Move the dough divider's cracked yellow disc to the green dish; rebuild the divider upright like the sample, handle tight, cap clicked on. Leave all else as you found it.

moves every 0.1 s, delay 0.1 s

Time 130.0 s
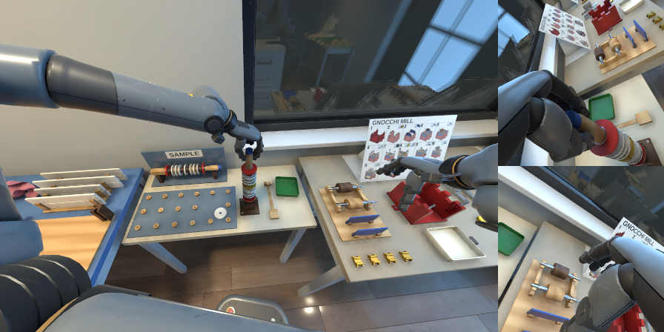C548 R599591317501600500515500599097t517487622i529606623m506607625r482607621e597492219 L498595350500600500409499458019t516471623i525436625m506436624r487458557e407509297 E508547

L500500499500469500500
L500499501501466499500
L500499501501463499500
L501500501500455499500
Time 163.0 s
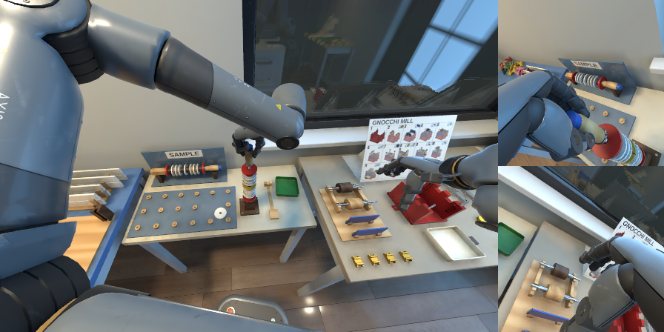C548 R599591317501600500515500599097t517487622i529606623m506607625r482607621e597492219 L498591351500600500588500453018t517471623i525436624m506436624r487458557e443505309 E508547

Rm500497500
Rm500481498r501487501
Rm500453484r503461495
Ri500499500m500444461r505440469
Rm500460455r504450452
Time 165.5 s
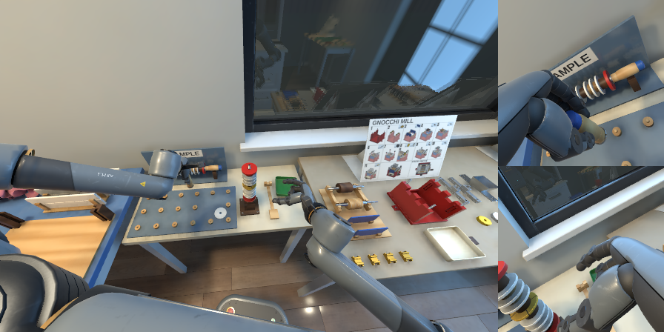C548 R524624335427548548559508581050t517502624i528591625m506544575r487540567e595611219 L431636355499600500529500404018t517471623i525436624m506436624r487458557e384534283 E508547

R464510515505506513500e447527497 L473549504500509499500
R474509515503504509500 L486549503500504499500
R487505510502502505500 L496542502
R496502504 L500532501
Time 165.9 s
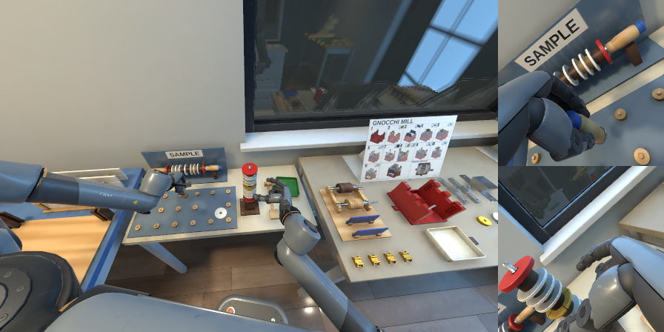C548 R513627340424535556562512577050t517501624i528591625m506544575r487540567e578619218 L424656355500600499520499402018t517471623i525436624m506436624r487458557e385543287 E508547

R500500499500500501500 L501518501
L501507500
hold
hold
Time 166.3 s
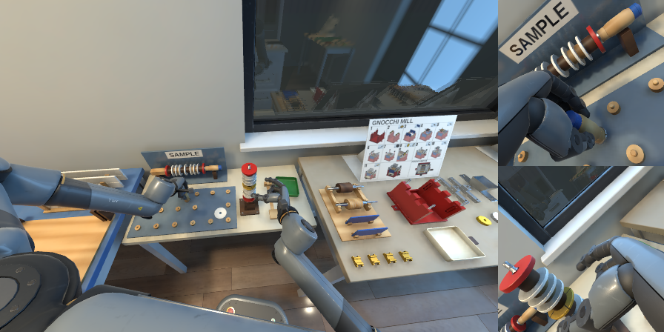C548 R512628340424534556562513577050t517501624i528591625m506544575r487540567e577620219 L424661356500600500521500402018t517471623i525436624m506436624r487458557e386547289 E508547

hold
L500500500
L500501500
L500503500t505473490r500499499
L500505501
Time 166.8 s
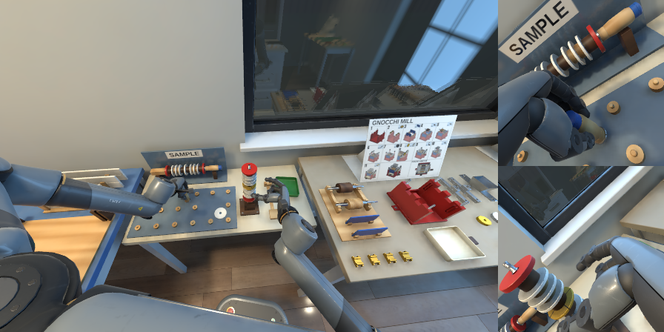C548 R512627341424534556562513577050t517501624i528591625m506544575r487540567e577620219 L424662356500600500521500402018t517471623i525436624m506436624r487458557e386547289 E508547

L500505501
L500505501
L500505500
L500499499
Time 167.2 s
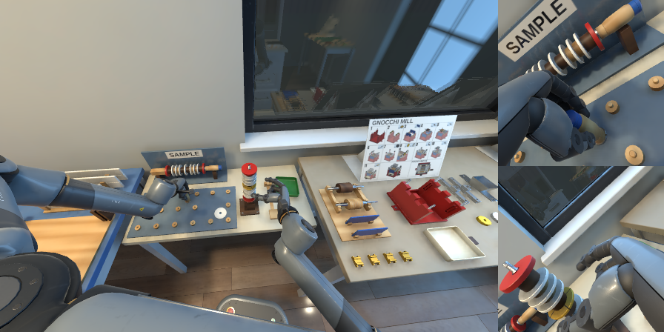C548 R512627341424534556562513577050t517501624i528591625m506544575r487540567e577620219 L424664357500600500521500402018t518471623i525436624m506436624r486457556e387548290 E508547

hold
hold
hold
hold
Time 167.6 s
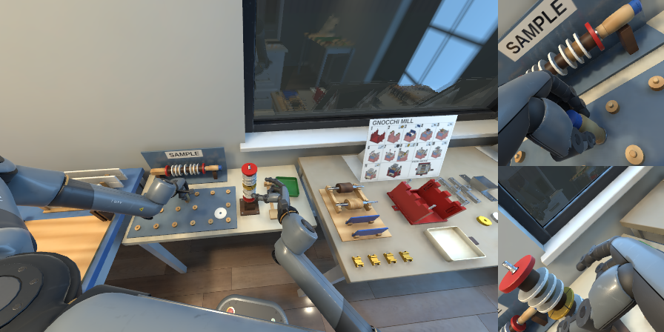C548 R512628340424534556562513577050t517501624i528591625m506544575r487540567e577620219 L424663356500600500521500402018t518471623i525436624m506436624r486457556e387548289 E508547

hold
R496500504 Lt502486496i499507498m500507497
R492501509 Lt499500500i500501500m500501500
R489502513 Lt500501500i500499500m500499500
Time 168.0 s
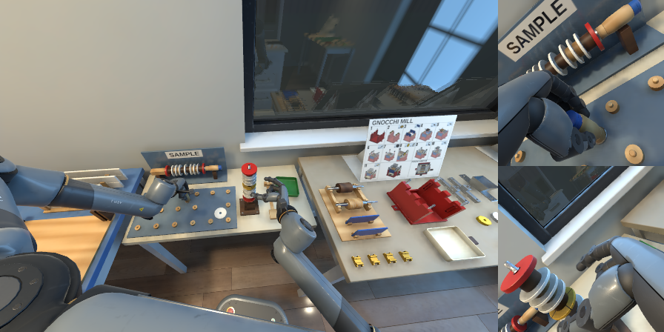C548 R511627342424534556562513577050t517501624i528591625m506544575r487540567e576620220 L424663356500600500521500402019t518472623i525436624m506436624r486457556e386548290 E508547

R487501515 Lt500501500i500498500m500498500
R486501515 L500495499t500501500i500498500m500498500
R486501515 L500489499t500502500i500497500m500497500
R488501512 L500482500t500508500i501492500m500492500r500501504
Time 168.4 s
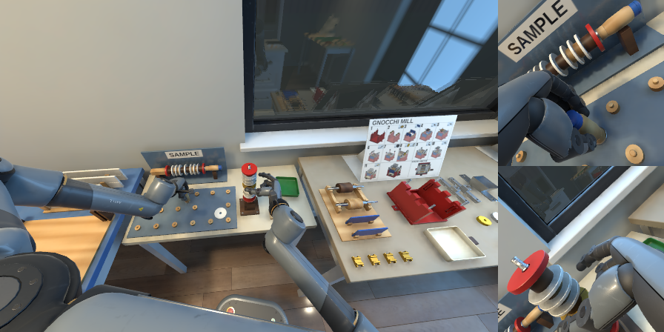C548 R505628349424534556562513577050t517501624i528591625m506544575r487540567e570622228 L424661356500600500521500402025t517474624i525433625m506433625r486457556e386547288 E508547

R491501509e495501512 L500477500t500513500i501487500m500487500r500503506
R495500505 L500471500t500510500i501490500r500502507
L500468500t499506500r500501506
L500473500i500498500r500500504
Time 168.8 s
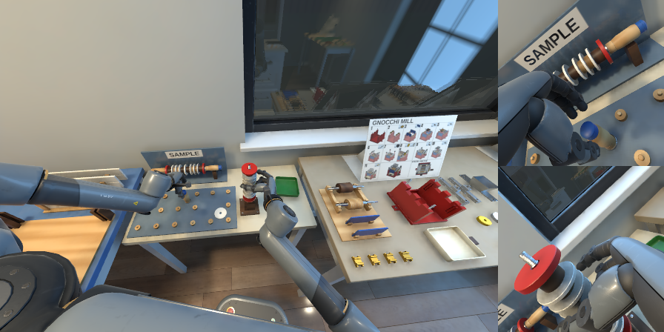C548 R502629352424534556562513577050t517501624i528591625m506544575r487540567e568622231 L424651356500600500521500402048t517485624i526421625m506421625r487460563e384542285 E508547

L500483499r500500503
L500492500
hold
hold
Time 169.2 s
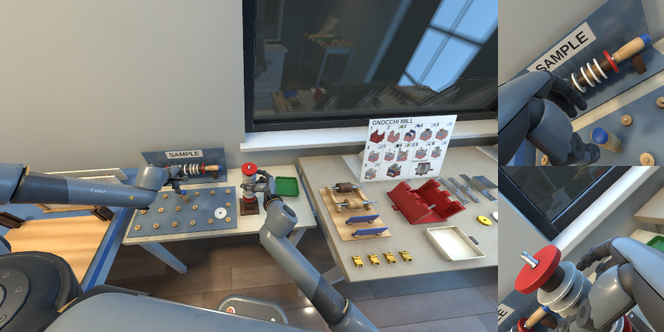C548 R502629352424534556562513577050t517501624i528591625m506544575r487540567e568622231 L423644356500600500521500402050t517487624i527420625m506420625r487460566e382537281 E508547

hold
L501500499
Lt500503500i500496501m500504498
Lt500510501i501488502m500520488
Lt500519500i502480500m500533470
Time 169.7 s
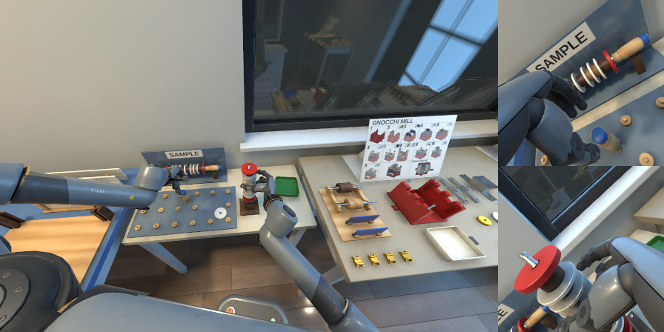C548 R502629352424534556562513577050t517501624i528591625m506544575r487540567e568622231 L424644356500600500521500402051t517488624i527417625m506423623r487460566e382537281 E508547

Lt500522498i502481498m500529462
Li501487497m500515468
Lm500504480
hold
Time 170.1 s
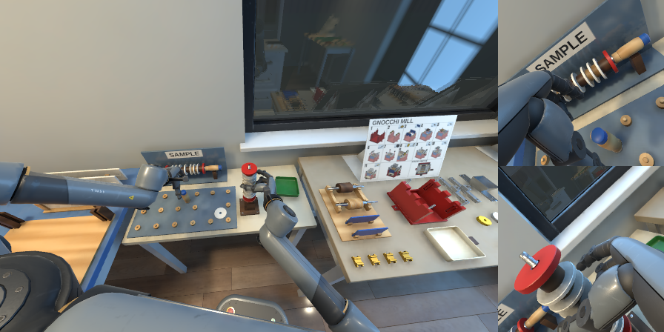C548 R502629352424534556562513577050t517501624i528591625m506544575r487540567e568622231 L424645356500600500521500402067t516510623i529397624m506456585r487460566e382537281 E508547

Lm500500496
Rt500501500i500499500
Rt500503500i500496500 Lm500500499
R501500500500500499500
Rt500503500i500496500
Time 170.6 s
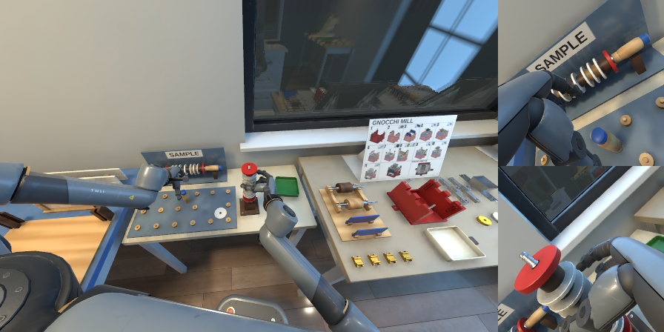C548 R502629352424534556562513577047t517503624i527588625m506544575r487540567e568622231 L424645356500600500521500402070t516512622i529394623m506456575r487460566e382537281 E508547

Rt500503500i500496500
hold
Rt500503500i500496500
Rt500498500i500496500
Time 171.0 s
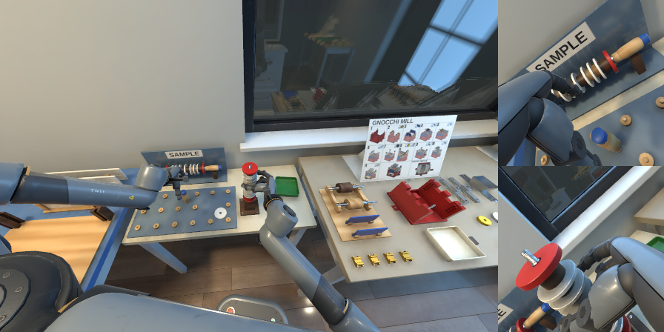C548 R503629352425535556563512577043t517505624i527584625m506544575r487540567e569622231 L424645356500600500521500402070t516512622i529394623m506456575r487460566e382537281 E508547

Ri500496500
Ri500496500
Rt500498500i500495500
Ri500495500
Ri500494500
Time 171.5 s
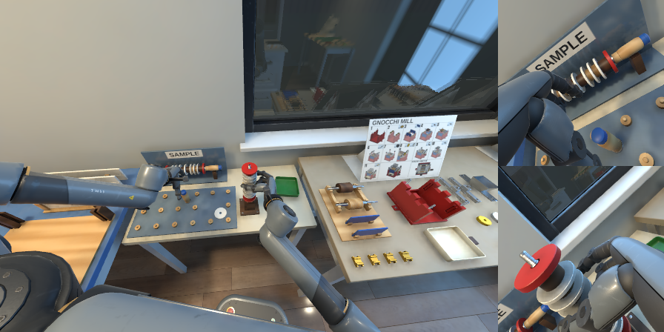C548 R503629352425535556563512577042t517503624i526577625m506544575r487540567e569622231 L424645356500600500521500402070t516512622i529394623m506456575r487460566e382537281 E508547

Rt500499500i500494500
Rt500498500i500494500
Ri500494500
Rt500499500i500498500
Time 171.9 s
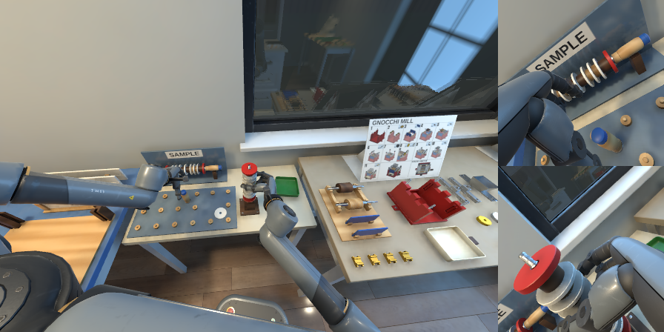C548 R503629352425535556563512577040t517502624i526571625m506544575r487540567e569622231 L424645356500600500521500402070t516512622i529394623m506456575r487460566e382537281 E508547

Rt500510500i499490497m500500499r500500499
Rt501522500i499482494m500500497r500500497
Rt501529499i498476491
R500499500m500500497r500500497
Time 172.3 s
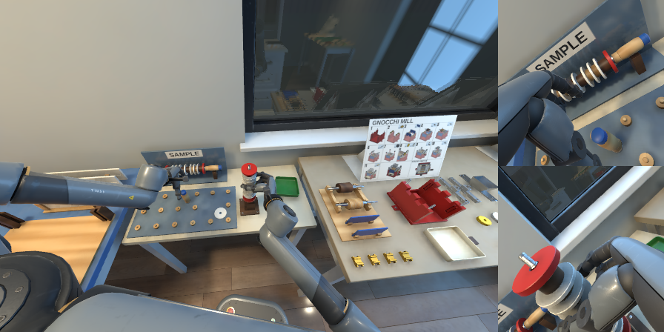C548 R502629352425535556563512577030t516507624i525563623m506544573r487540565e569622231 L424645356500600500521500402070t516512622i529394623m506456575r487460566e382537281 E508547

Rt502524496i498480492m500500497r500500497
Rt503523496m500500497r500500497 Lt500498501i499508502
R501496500i498479492m500500497r500500497 Lt500492502i499510502
R501493500t505522497m500500497r500500497 Lt500489501
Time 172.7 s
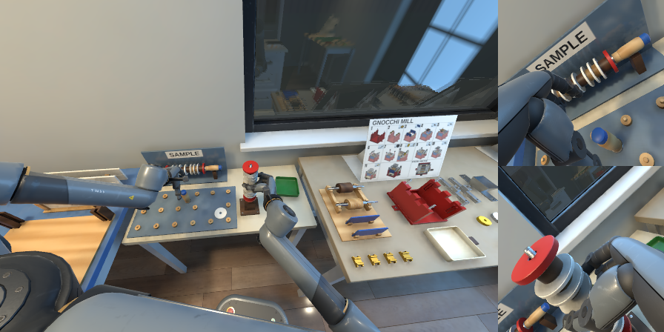C548 R502629352425535556563513577025t514511624i525560623m506544569r487540561e569622231 L424645356500600500521500402067t516511622i529399625m506456575r487460566e382537281 E508547

R501486500 Lt500493501i499505500
R501478499t507523497m500500497r500501498 Lt500496500i499504500
R501470499 Lt500496500i500504500
R502470498t508526496i498478490m500500497r500501498e508497510 Lt500497500i500502500
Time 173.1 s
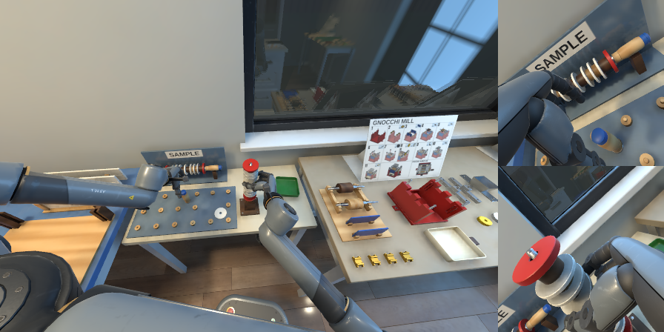C548 R502624352425535556563513577024t513512623i525559624m506544566r487541559e569622232 L424645355500600500521500402054t517502624i528406625m506456575r487460566e382537280 E508547

R503470499t504526495i498480492m500501498r500501499e508497511 Lt500488501i499511501m500500498r500500498
R503466500r500501499e506497511 Lt500498500i500502500m500499500r500500501
R502476499i498478490e504498510 Lt500488500i499511500m500500498r500500499
R501474500e503498511 Lt500505499i500495499m500500501r500500501
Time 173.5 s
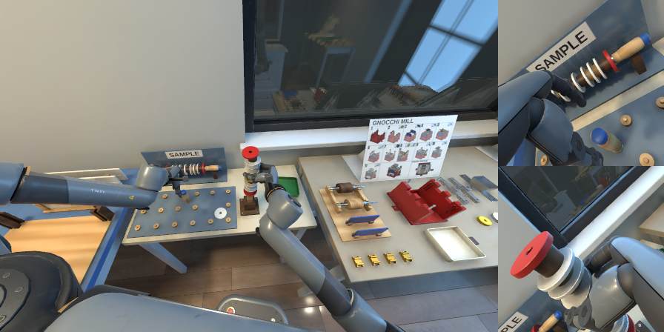C548 R502611352424534556562513577015t515517623i524552623m506545563r486542557e572621238 L424645356500600500521500402043t517494624i527413626m506456574r487460566e382537281 E508547

R502475499t504526494i498477489e504497511
R505476499e506497509
R517483498500499500500e514496502
R530491497500498500500e524494494
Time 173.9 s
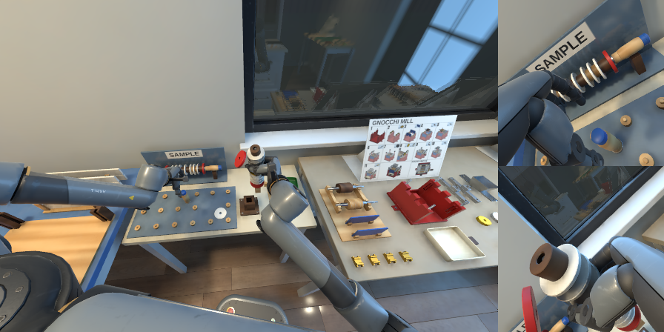C548 R505601351424534556562513577005t514524622i523545621m506545563r486542557e575619240 L424645356500600500521500402049t517498623i528409625m506456575r487460566e382538281 E508547

R537497497500498500500e530491488
R539498497500498500500e531489486
R539499497500498499500e532487485
R538499497501498499500e532485485
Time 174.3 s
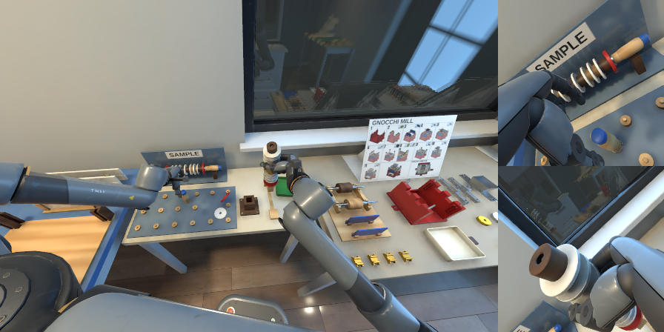C548 R520600350422534553560513579006t514523622i523546622m506545563r486542557e588615235 L424645356500600500521500402049t517498623i528409625m506456575r487460567e382538281 E508547

R539499498501498500500
R539500498500498500500 L500498500
R539500497500498499500 L501490500
R539499497500498499500 L506483499500500499500
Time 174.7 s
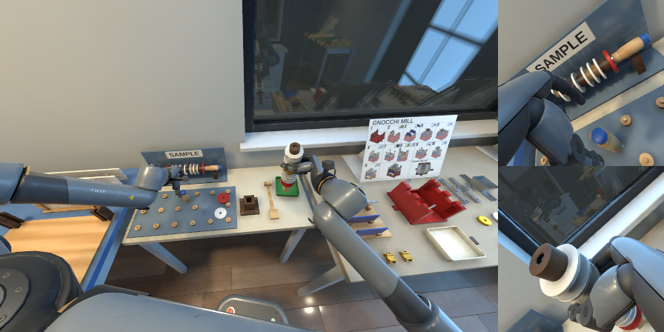C548 R537600349421534551557513581006t514523622i523546622m506545563r486542557e601607228 L424644356500600500521500402049t517498623i528409625m506456575r487460567e382537280 E508547

R539499497500498500500 L524481496501500494500e500493497
R539500497500498500500 L544482493501500488500e502496502
R539500497500498499500 L556483492501499485500e504498508
R539500497500498499500 L561484491501499484500e506502512
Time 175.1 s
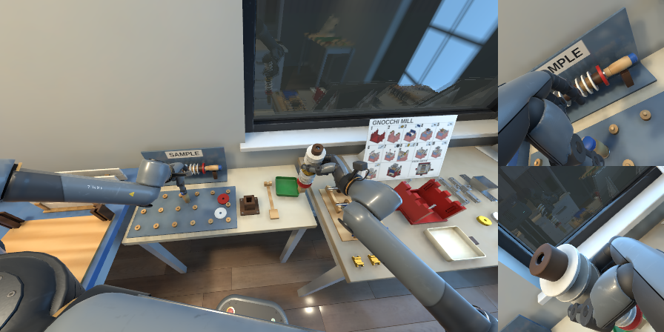C548 R554600348419534548554512583006t514523622i523546622m506545563r486542557e613594221 L438636354513599501521498402049t517498623i528409625m506456575r487460567e383535281 E508547

R537500497 L561485491501499483500e506505513
R534499498500499500500 L561485491502499483500e508507516
R527499498500498500500 L558486491502499484500e510509518
R521499498 L554487492501499485500e510509518
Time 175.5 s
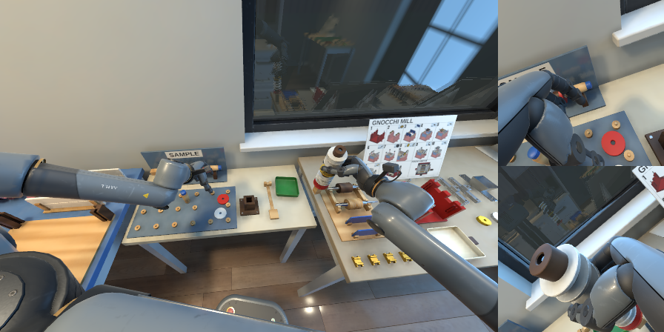C548 R569600347418534546552512584006t514523622i523546622m506545563r486542557e621579218 L465629351536593504522496403049t517499623i528409625m506456575r487460567e386538288 E508547

R515500499 L541490494501499489500
R509499499 L525494496501500493500
L511497497500500496500
hold
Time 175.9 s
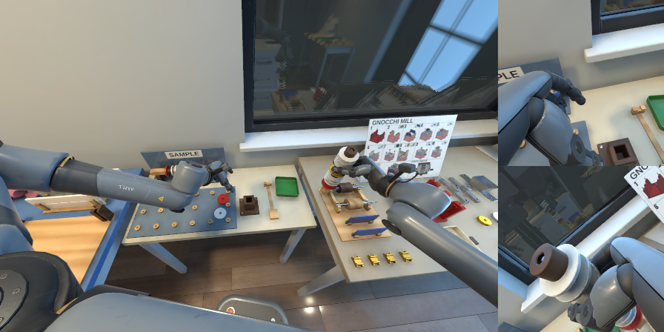C548 R574600347417534545551513585006t514523622i523546622m506545563r486542557e622574217 L480626348548587505523494403049t517499623i528409625m506456575r487460567e389540292 E508547

hold
R500499500
hold
hold
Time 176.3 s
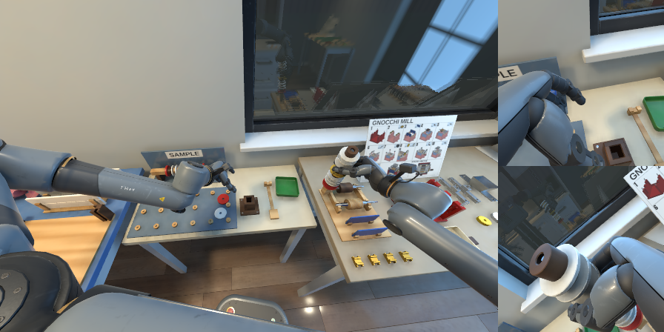C548 R575600347418534545552513585006t514523622i523546622m506545563r486542557e623574217 L481625348549587505523493403049t517499623i528409625m506456575r487460567e389541292 E508547

R500499499500499499500
hold
R500499500500500500500
R500499500
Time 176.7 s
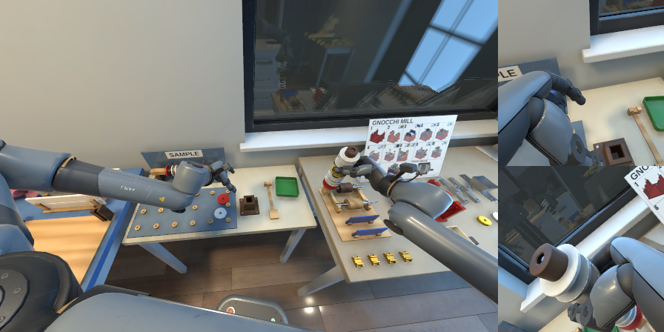C548 R575600347417535544551512585006t514523622i523546622m506545563r486542557e623573217 L481625348549587505523493403049t517499623i528409625m506456575r487460567e389541292 E508547

Rt505522495i498481490
hold
hold
hold
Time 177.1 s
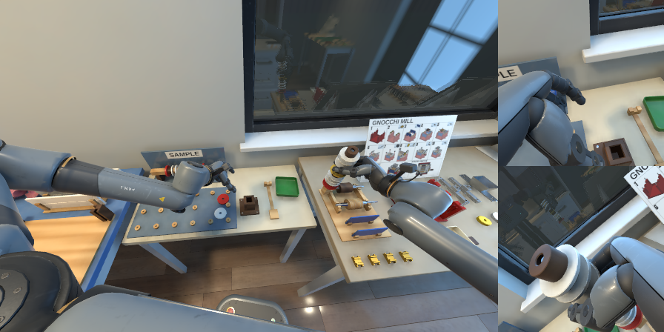C548 R575600347417534545551513585007t513523623i523546622m506545563r486542557e623573217 L481625348549587505523493403049t517499623i528409625m506456575r487460567e389541292 E508547

hold
hold
hold
hold
hold
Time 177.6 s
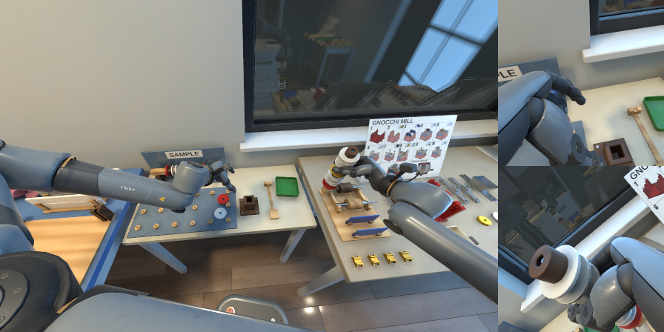C548 R575600347417534545551513585007t513522623i523546622m506545563r486542557e623573217 L481625348549587505523493403049t517499623i528409625m506456575r487460567e389541292 E508547

hold
hold
hold
hold
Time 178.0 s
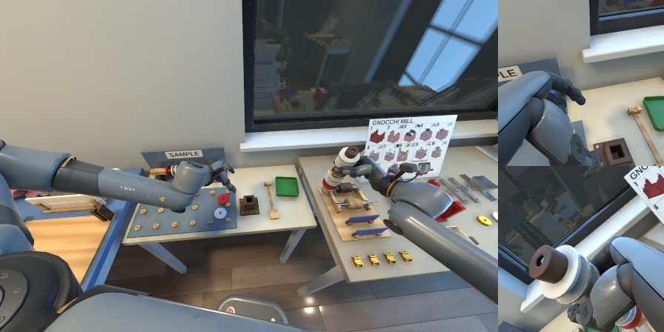C548 R575600347417534544551513585007t513522623i523546622m506545563r486542557e623573217 L481625348549587505523493403049t517499623i528409625m506456575r487460567e389541292 E508547

hold
hold
hold
hold
hold
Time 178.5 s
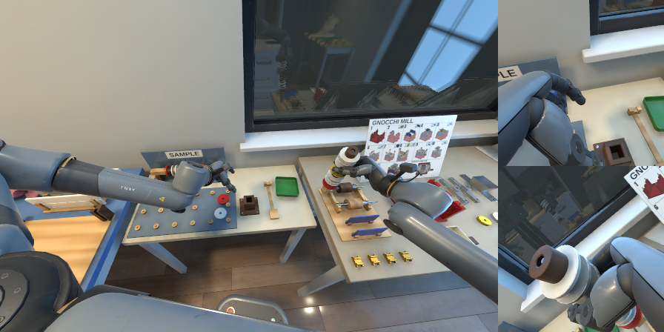C548 R575600347417534545551513585007t513522623i523545622m506545563r486542557e623573217 L481625348549587505523493403049t517499623i528409625m506456575r487460567e389541292 E508547

Ri499480488
hold
hold
hold
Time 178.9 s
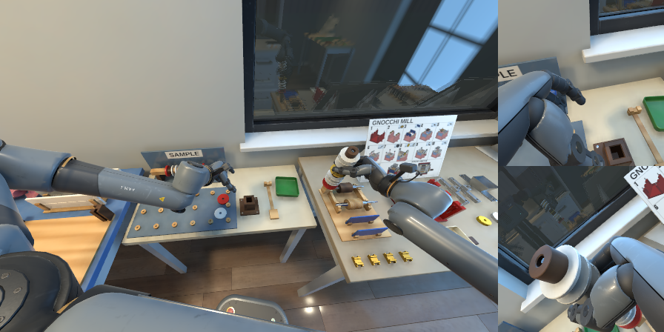C548 R575600347417534545551513585007t513522623i523545622m506545563r486542557e623573217 L481625348549587505523493403049t517499623i528409625m506456575r487460567e389541292 E508547

hold
hold
hold
hold
hold
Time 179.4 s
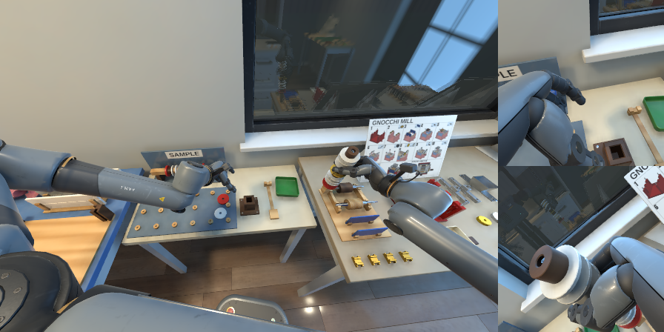C548 R575600347417534544551513585007t513522623i523545622m506545563r486542557e623573217 L481625348549587505523493403049t517499623i528409625m506456575r487460567e389541292 E508547

hold
hold
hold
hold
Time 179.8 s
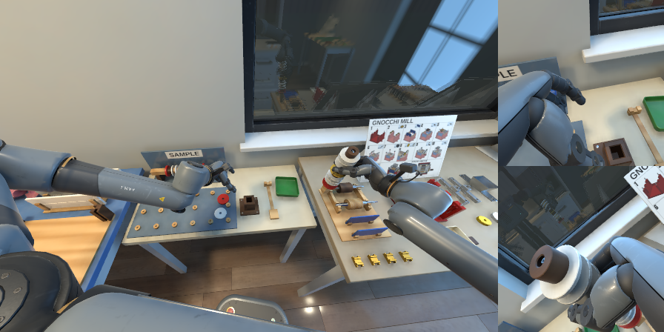C548 R575600347417534544551513585007t513522623i523545622m506545563r486542557e623573217 L481625348549587505523493403049t517499623i528409625m506456575r487460567e389541292 E508547

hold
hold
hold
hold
